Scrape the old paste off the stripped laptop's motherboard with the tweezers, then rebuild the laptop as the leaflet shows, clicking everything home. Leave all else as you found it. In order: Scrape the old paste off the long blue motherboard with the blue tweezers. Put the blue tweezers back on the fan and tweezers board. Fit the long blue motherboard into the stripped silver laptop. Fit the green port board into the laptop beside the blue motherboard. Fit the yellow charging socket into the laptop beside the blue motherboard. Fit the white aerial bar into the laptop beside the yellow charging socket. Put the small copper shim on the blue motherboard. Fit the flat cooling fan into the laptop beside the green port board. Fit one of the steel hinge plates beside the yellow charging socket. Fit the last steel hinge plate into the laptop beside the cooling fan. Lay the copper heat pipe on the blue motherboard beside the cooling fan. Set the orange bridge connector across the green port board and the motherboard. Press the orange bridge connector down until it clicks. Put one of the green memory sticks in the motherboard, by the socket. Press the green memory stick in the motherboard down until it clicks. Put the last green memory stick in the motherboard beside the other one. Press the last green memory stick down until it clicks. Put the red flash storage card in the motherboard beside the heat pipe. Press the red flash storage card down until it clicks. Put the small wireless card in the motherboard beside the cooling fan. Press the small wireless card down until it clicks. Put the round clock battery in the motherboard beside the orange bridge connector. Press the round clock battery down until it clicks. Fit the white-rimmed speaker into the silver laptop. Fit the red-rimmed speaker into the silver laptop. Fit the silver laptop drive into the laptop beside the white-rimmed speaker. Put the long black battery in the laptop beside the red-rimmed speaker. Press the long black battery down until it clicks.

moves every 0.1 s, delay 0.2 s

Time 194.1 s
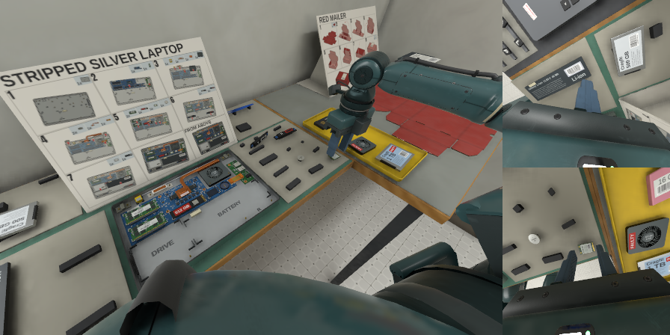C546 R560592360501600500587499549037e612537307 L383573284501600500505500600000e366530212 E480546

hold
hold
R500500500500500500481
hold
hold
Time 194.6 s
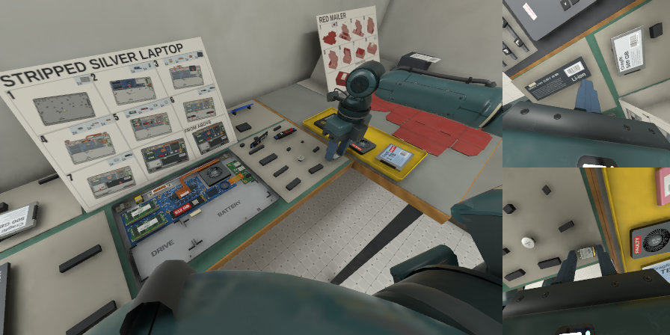C546 R560596360501600500587499549037e612538307 L383573284501600500505500600000e366530212 E480546

hold
R500498500
R500491500
R497482499
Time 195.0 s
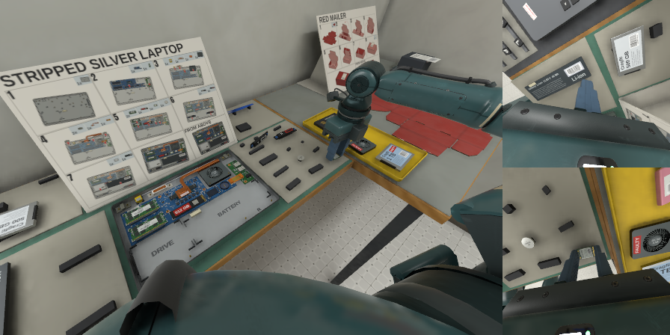C546 R560596360501600500587499549029e612538307 L383573284501600500505500600000e366530212 E480546

R484479494500499500500
R469480488500498500500
R456488482500497500500
R448496479e479497523
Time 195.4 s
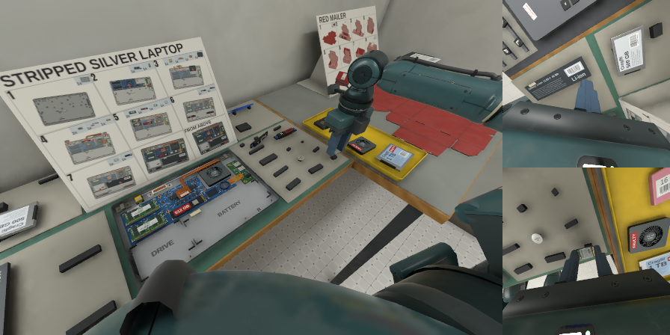C546 R557589359501600500587499550029e611537308 L383573284501600500505500600000e366530212 E480546

R445500478500498500500e473497526
R444500479500497500500e468499528
R444501478499497500500e464501528
R444500479499497501500e461500526
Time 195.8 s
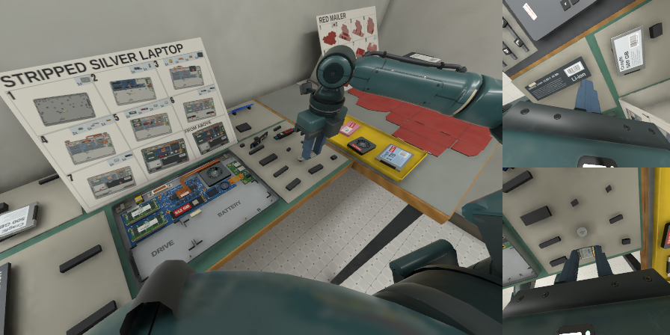C546 R536586351501600501585498553029e602536317 L383573284501600500505500600000e366530212 E480546

R444500479500497501500e457499524
R445500478e454499521
R445500478500498500500e451498519
R445500479500497500500
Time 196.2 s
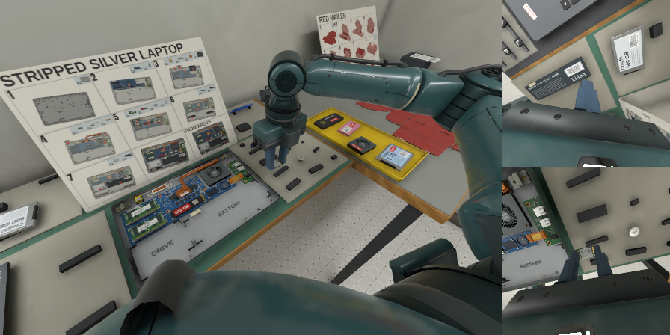C546 R512586342501600500583499556029e585536328 L383573284501600500505500600000e366530212 E480546

R447500480500497501500
R452501481500498501500
R461506485500498501500
R472511489
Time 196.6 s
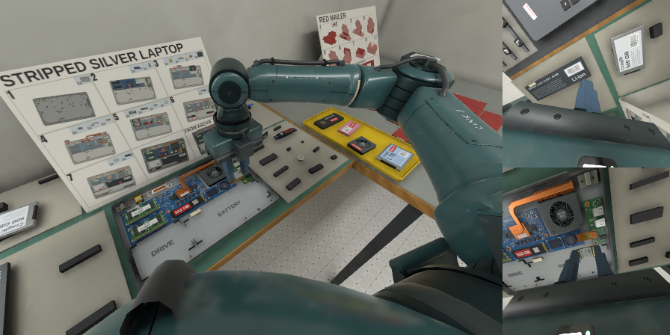C546 R488586333501600501581499559029e563535335 L383573284501600500505500600000e366530212 E480546

R485513495
R495511498
R500507500
hold
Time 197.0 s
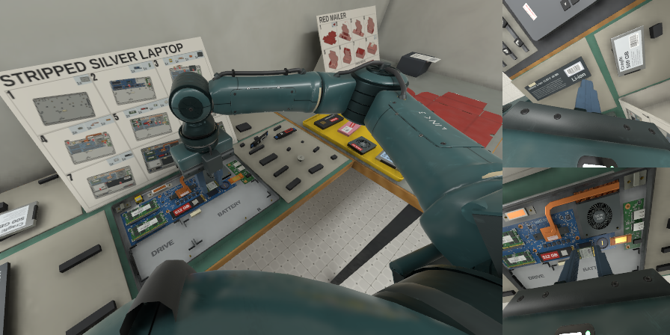C546 R475591329500600501580499561029e550538336 L383573284501600500505500600000e366530212 E480546

hold
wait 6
R500501500
R500502500499500499500
R500504500
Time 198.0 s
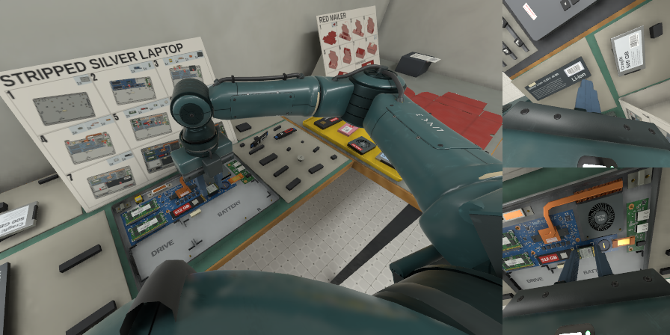C546 R476592328500600501579499561029e550539336 L383573284501600500505500600000e366530212 E480546

R500506500
R500506500
R500505500
R500503500
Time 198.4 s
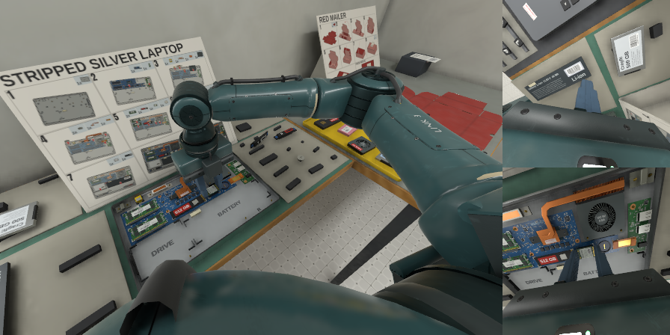C546 R476593329501600500579499561029e550540336 L383573284501600500505500600000e366530212 E480546

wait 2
R500501500
R500500500500500500510
R500500500500500500504
hold
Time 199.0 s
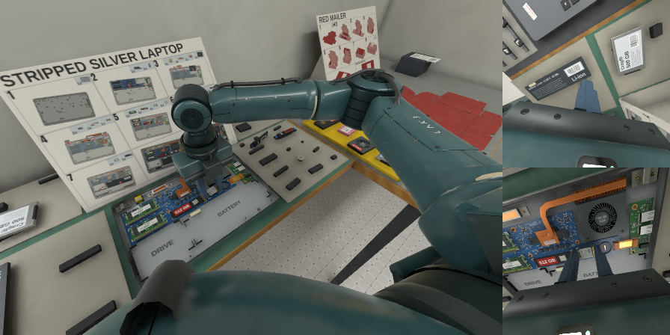C546 R476594329501600500579500561029e550540336 L383573284501600500505500600000e366530212 E480546

hold
hold
R500497500
R500494500500500500467
hold
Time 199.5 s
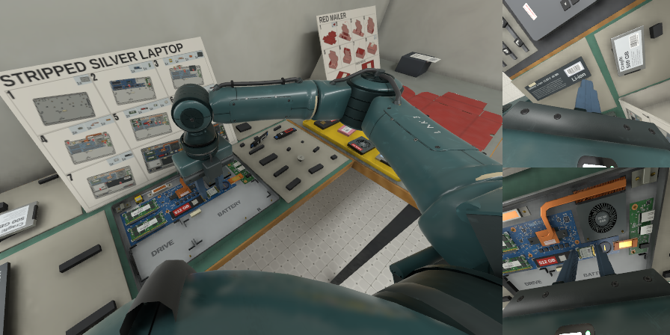C546 R476594329501600500579500561033e550540336 L383573284501600500505500600000e366530212 E480546

hold
hold
hold
hold
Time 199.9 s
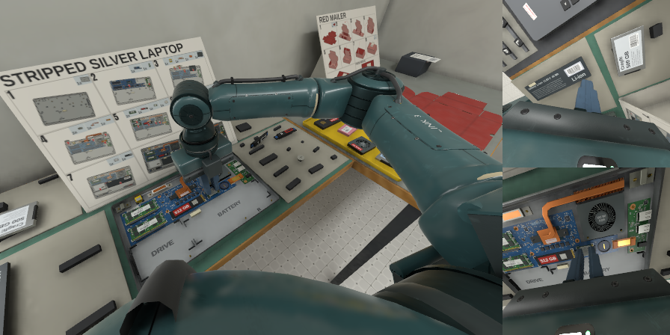C546 R476593329501600500579500561006e550539336 L383573284501600500505500600000e366530212 E480546

hold
R500503500501499500500
R500506500
hold
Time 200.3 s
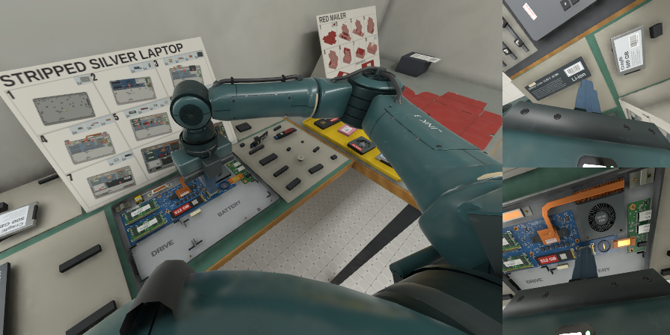C546 R476593329501600500579500561000e550539336 L383573284501600500505500600000e366530212 E480546

R500502500
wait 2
R500506500
R500511500
R500515500e501503500
R500518500
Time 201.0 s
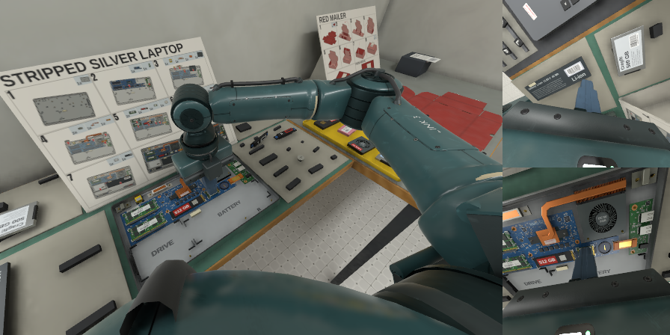C546 R475594329500600501579499561000e550540336 L383573284501600500505500600000e366530212 E480546

R500518500
hold
hold
R500508500
R502497500
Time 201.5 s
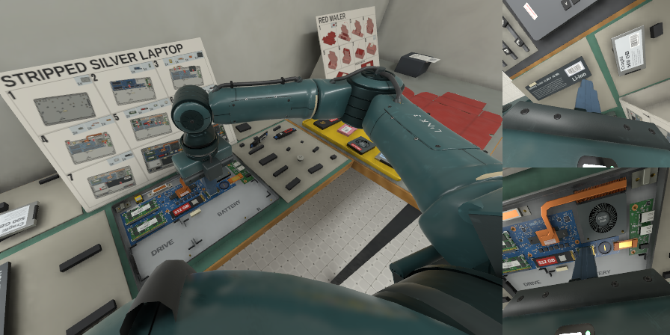C546 R475594329500600501579499561000e550539337 L383573284501600500505500600000e366530212 E480546

R508484504500494500500
R517473509500487501527
R533480517500475500500
R548492525500464500500
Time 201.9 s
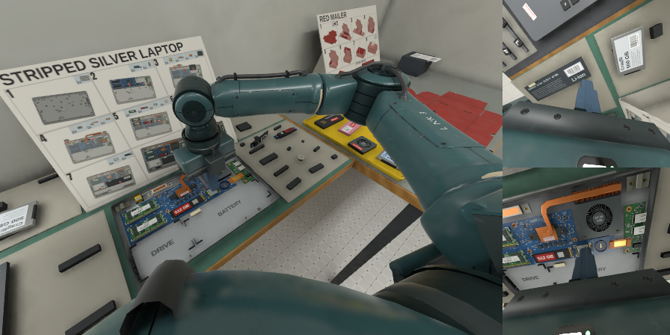C546 R478590330501600501575499566000e551538336 L383573284501600500505500600000e366530212 E480546

R555499529500458500500
R556500529500457500500e553500487
R555500528500457500500e549498483
R555500529500457500500e545498481
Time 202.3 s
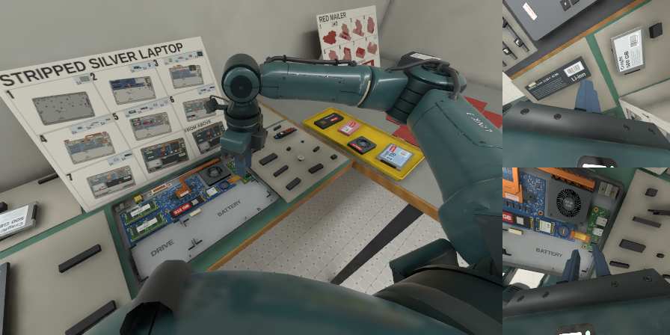C546 R498586340500600501532499595027e570536334 L383573284501600500505500600000e366530212 E480546

R554501528500458499500e539500481
R551501526500460499500e533500481
R543500522500466500500
R534500518501473500500
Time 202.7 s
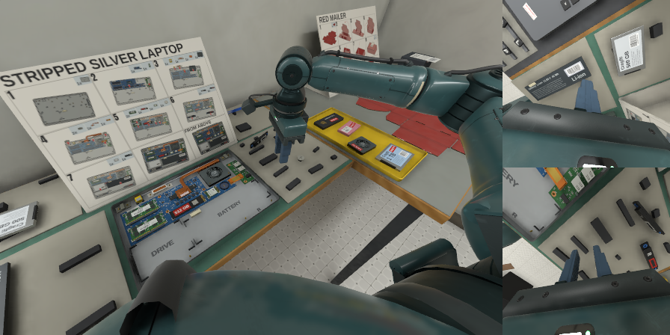C546 R522586352501600500471500596027e590536326 L383573284501600500505500600000e366530212 E480546

R521503512501482499500
R511506506500491499500
R504505502500496500500
hold
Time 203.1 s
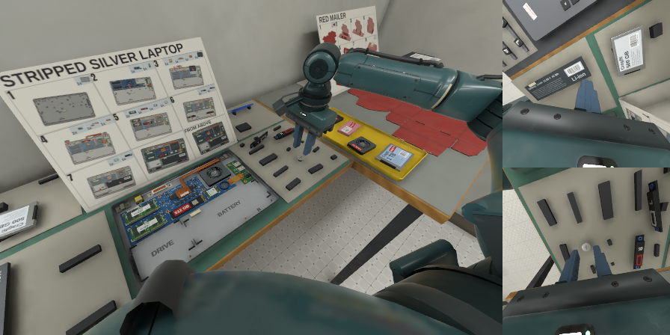C546 R534587358501600500440500580027e598536320 L383573284501600500505500600000e366530212 E480546

hold
hold
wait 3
R500509500
R500517500500501499500
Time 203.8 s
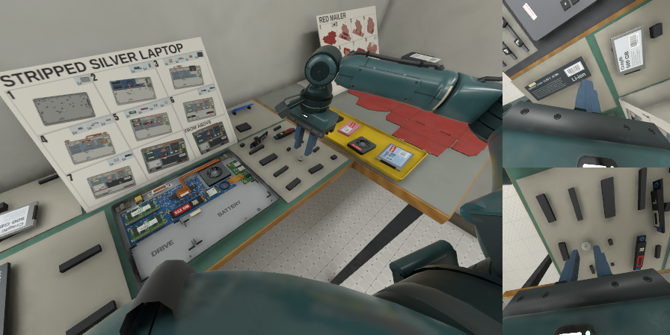C546 R535588359501600500439500579027e599537319 L383573284501600500505500600000e366530212 E480546

R500517500
R500512500
R500507499
hold
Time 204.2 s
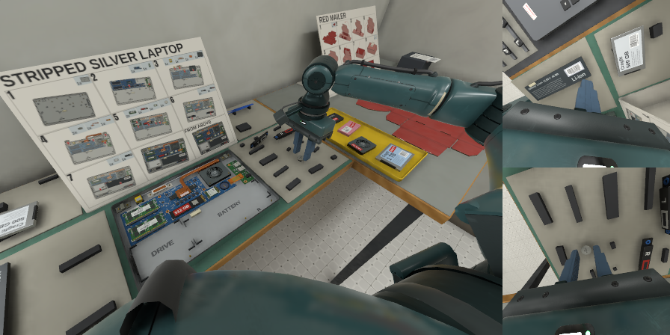C546 R535593359502600500439501580027e599539320 L383573284501600500505500600000e366530212 E480546

hold
R500500500500500500482
hold
hold
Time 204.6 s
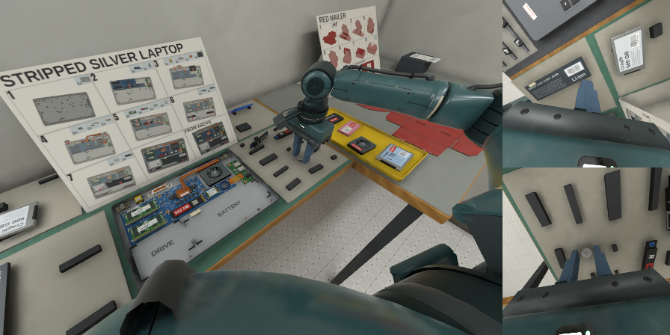C546 R535595358502600500439501580027e599539320 L383573284501600500505500600000e366530212 E480546

hold
R500498500
R500489500
R496480499
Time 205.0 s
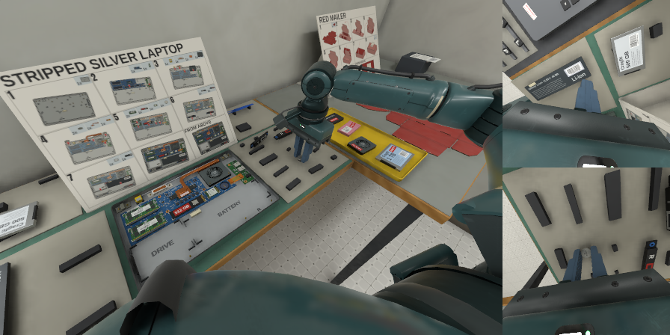C546 R535595358502600500439501580018e599539320 L383573284501600500505500600000e366530212 E480546

R481479491
R463483482e480493515
R451491476e470495520
R445497474e463498522
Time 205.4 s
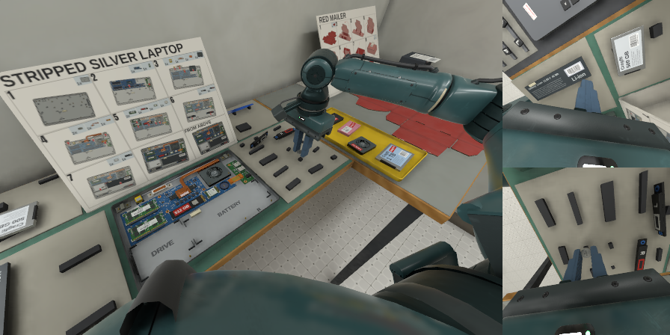C546 R532589357501600500439500580018e597538321 L383573284501600500505500600000e366530212 E480546

R443500473e458500521
R442500472500499501500e454500520
R444500473e452500516
R448501475e452500513
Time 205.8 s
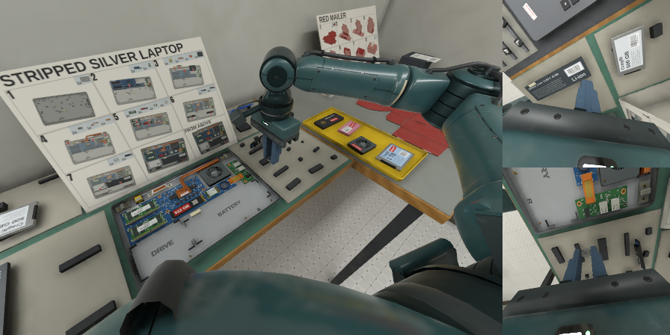C546 R509586346502600501440500580018e582536330 L383573284501600500505500600000e366530212 E480546

R457505480e460501508
R468510485e470502505
R483512492e484504502
R494512497e495507500
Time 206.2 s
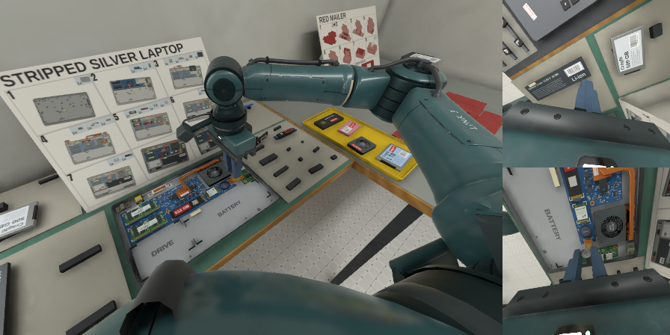C546 R487587336501600501439500579018e562536336 L383573284501600500505500600000e366530212 E480546

hold
R500503500
hold
hold
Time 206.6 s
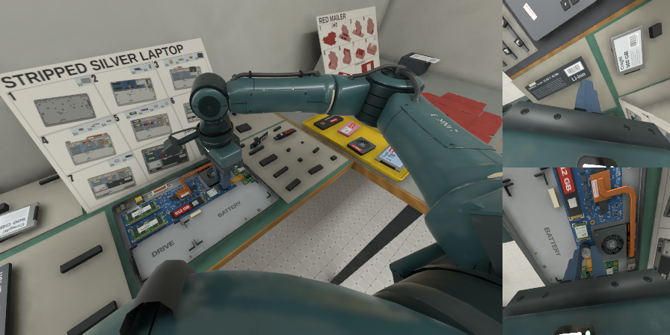C546 R482592334500600501439500579018e557539336 L383574284501600500505500600000e366530212 E480546

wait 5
R500501500
R500502500
R500504500
R500506500
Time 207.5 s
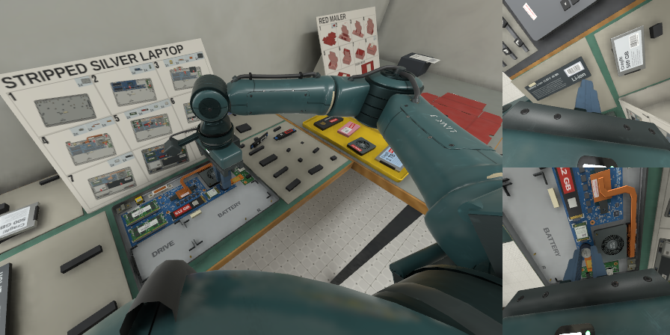C546 R482592334500600501439500579018e557539336 L383574284501600500505500600000e366530212 E480546

R500507500
R500506500
R500504500
hold
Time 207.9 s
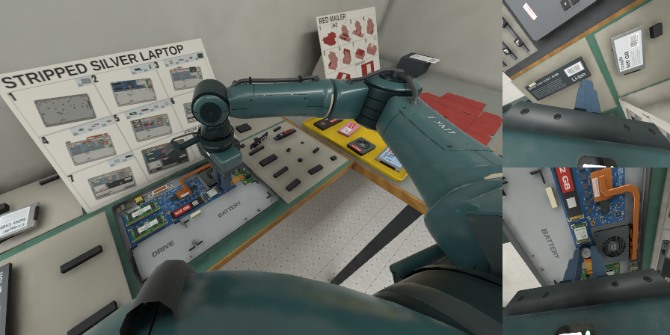C546 R482595334501600501439500579018e557540336 L383574284501600500505500600000e366530212 E480546

hold
R500501500
R500500500500500500510
R500500500500500500505
hold
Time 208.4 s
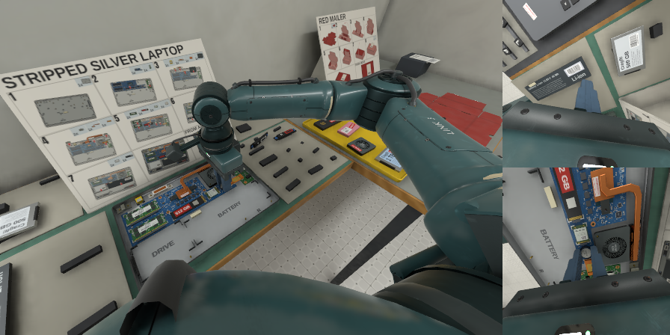C546 R482595334500600501439500579018e557541336 L383574284501600500505500600000e366530212 E480546

hold
hold
R500496500
R500493500500500500477
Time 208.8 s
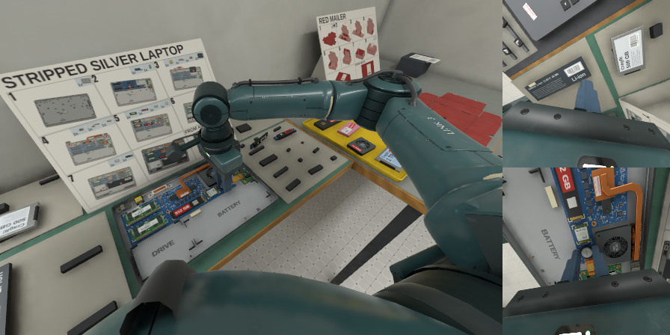C546 R482595334501600501439500579023e557541336 L383574284501600500505500600000e366530212 E480546

hold
hold
hold
hold
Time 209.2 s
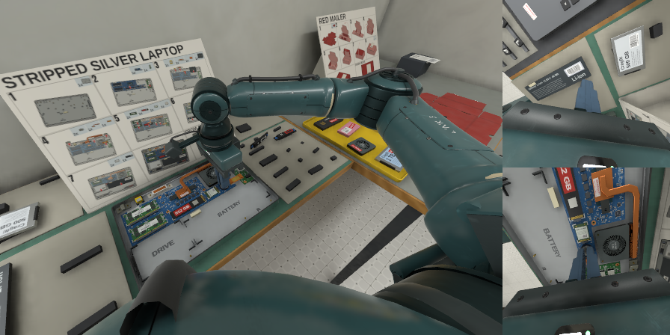C546 R482593334500600501439500579000e557540336 L383574284501600500505500600000e366530212 E480546

R500503500
R501506500
hold
R500502500
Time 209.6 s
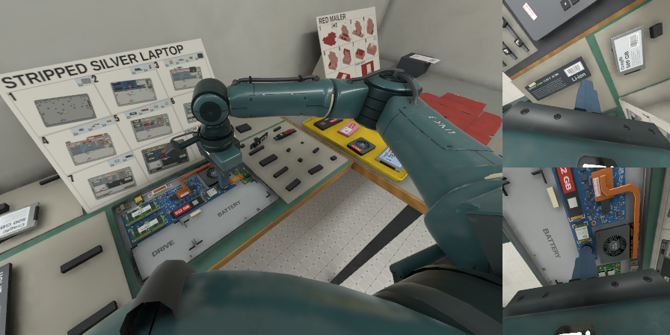C546 R482594334500600501439500579000e557540336 L383574284501600500505500600000e366530212 E480546

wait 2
R500506500
R500511500
R500515499
R500518499
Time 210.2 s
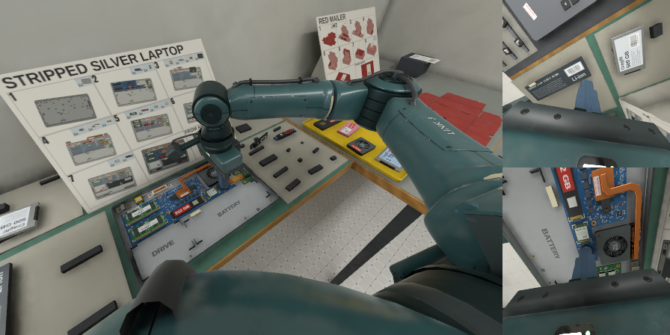C546 R482595334500600501439499579000e557541336 L383574284501600500505500600000e366530212 E480546

hold
R501518499
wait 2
R500509499
R501499500499501500500
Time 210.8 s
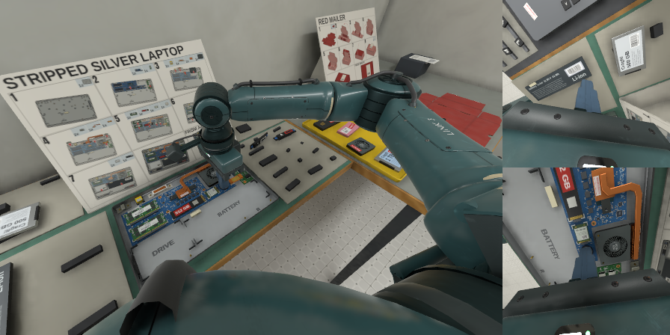C546 R482595334500600502439498579000e557541336 L383574284501600500505500600000e366530212 E480546

R503485504499504502500
R506473509500509505540
R511479519500517510540
R516491530500525515540e542502492
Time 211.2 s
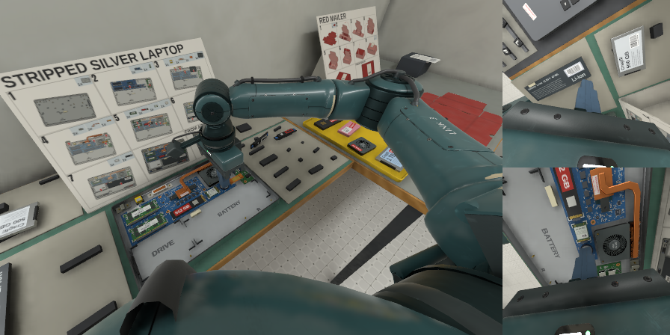C546 R483593334499600501441499581000e559540336 L383574284501600500505500600000e366530212 E480546

R519498535500529517540e545504489
R519499535500530518540 Le500502500
R519498536500530518540
R520497537501529517540
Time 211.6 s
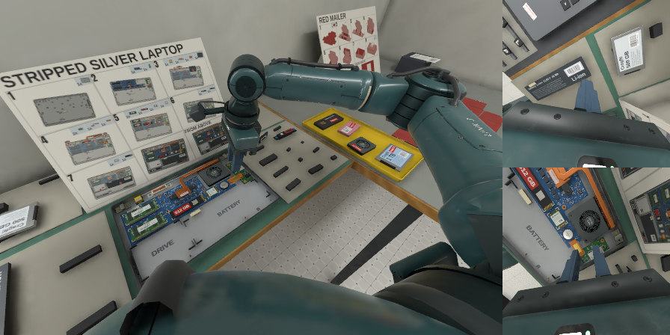C546 R489586346481598505471490595029e574538333 L383572284501600500505500600000e366530212 E480546

R520500536500529517540
R520499537500529517540
R520498536501528517532
R520499533501527515500
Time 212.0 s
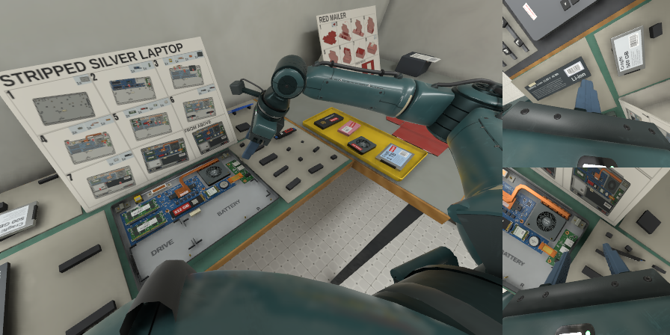C546 R498585361461590518518488598065e590542325 L383573284501600500505500600000e366530212 E480546

R517500528500523513500
R513502522500517510500
R508506513500510506500
R503508506500505503500
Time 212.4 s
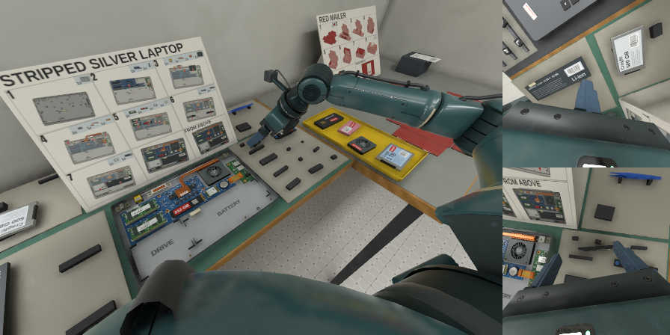C546 R506585375452580536556496583097e599544319 L383573284501600500505500600000e366530212 E480546

R501506502
hold
hold
hold
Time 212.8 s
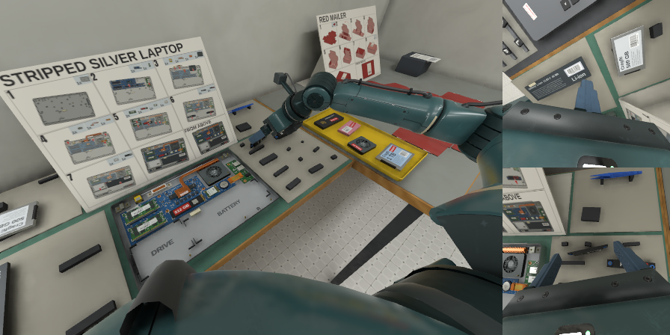C546 R508587379451577541564500577097e600546318 L383573284501600500505500600000e366530212 E480546

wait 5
R497509502
R495517504501500500500
R494518504
R495512504
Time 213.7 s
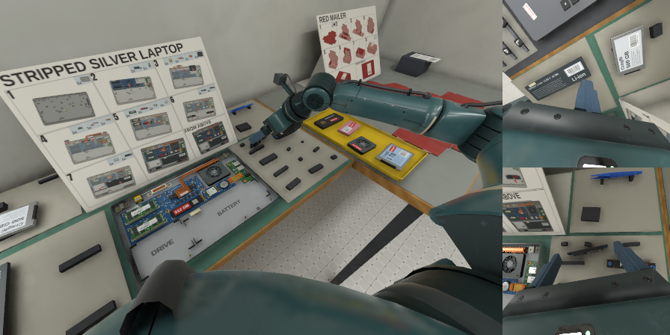C546 R508589379451577541564499577097e600546318 L383573284501600500505500600000e366530212 E480546

R497506502
R499502501
hold
R500500500500500500479
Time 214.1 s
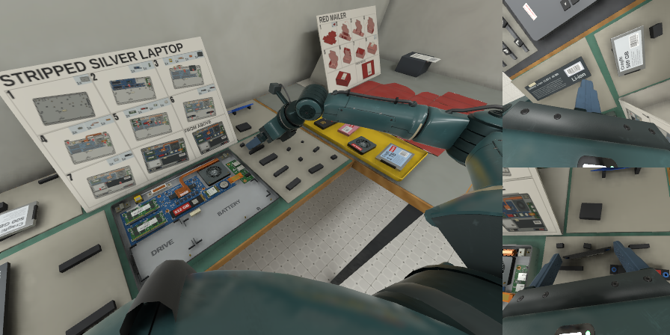C546 R506594380451577542564499577097e598549319 L383573284501600500505500600000e366530212 E480546

hold
hold
hold
R500498500
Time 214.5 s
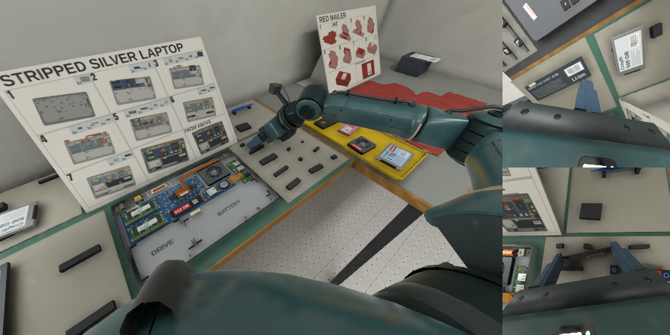C546 R506594380451577542564499577088e598549319 L383573284501600500505500600000e366530212 E480546

R500490500
R500480499501498498500
R501474495506490492500
R503472491512481485500
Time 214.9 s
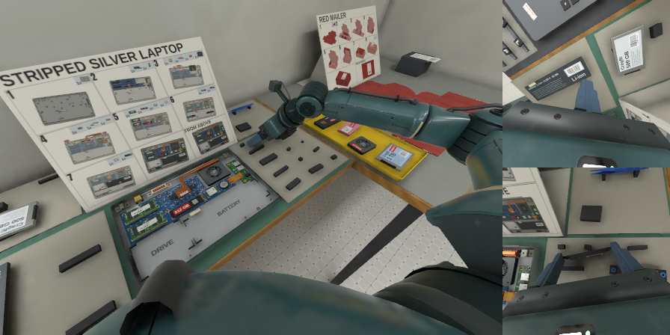C546 R506591380451577542563498577087e598548319 L383573284501600500505500600000e366530212 E480546

R504478489516475480500
R504486488517472478500
R505493488518471477500e500487501
R505496489518471477500
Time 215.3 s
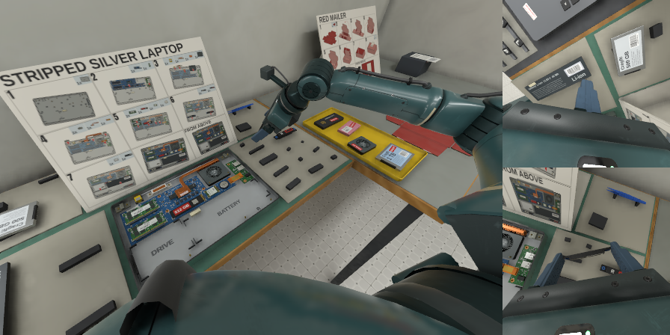C546 R507581377457580542535471589087e598543320 L383573284501600500505500600000e366530212 E480546

R505498489518472477500
R505500489518472477500
R504500489518472477500
R504501489518471477500
